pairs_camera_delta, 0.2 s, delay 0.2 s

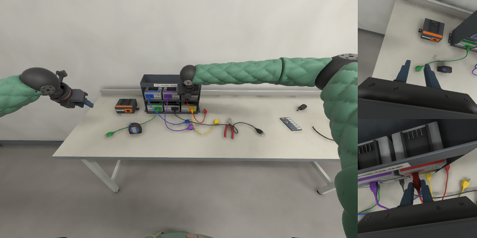R 48 -125 778, 0 35 94, 100 1 -1, 19. L -447 -67 620, 0 26 97, 100 0 0, 36. Base. Head 0 43. Camera 604, 0 -73 -69

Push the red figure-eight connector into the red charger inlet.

R: position x=+0 y=-2 z=+2 grip=-19 | L: position x=+0 y=+0 z=+0 | head pan=+0.1 tilt=+0.0
